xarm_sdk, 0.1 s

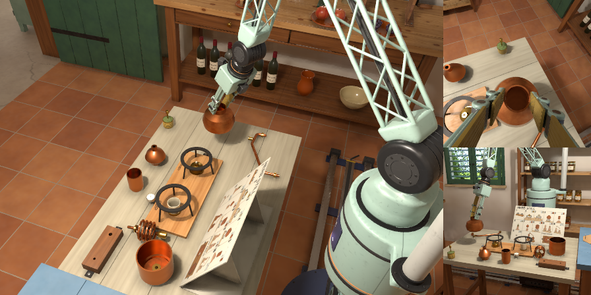R 666 -377 232, 34 -21 -92, -51 -86 0, 57. Camera 281 789 1195, 22 -68 -70, -94 -33 3
arm.set_servo_cartesian([666.2, -376.9, 232.4, 179.8, -23.7, -30.7])
arm.set_gripper_position(273)

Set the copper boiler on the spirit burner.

arm.set_servo_cartesian([674.4, -325.3, 243.5, 180.1, -23.8, -26.9])
arm.set_gripper_position(220)
